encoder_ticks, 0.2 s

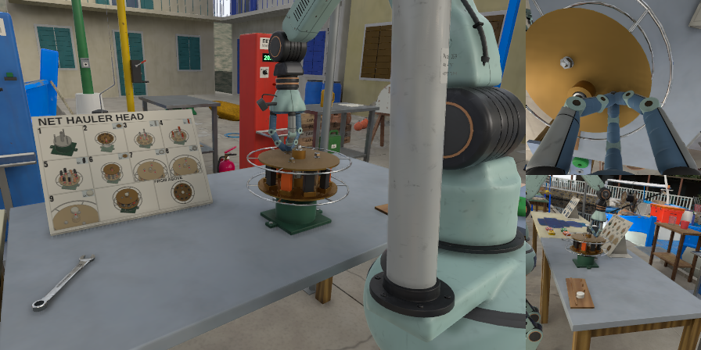R joints 2 16 109 0 52 19, 421 -16 195, -7 0 -100, 93 -37 -7, 0, tips 0 -5 143, 7 5 145, -8 5 145. Torso joints 275. Base. Camera -271 539 403, 78 -54 -31, -56 -83 2
2072,2225,3283,2052,2641,2266,0,0,-5,143,7,5,145,-8,5,145,275,0,0,2048

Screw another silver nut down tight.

2071,2230,3285,2051,2640,2571,0,0,0,141,-4,-2,138,4,-3,138,275,0,0,2048
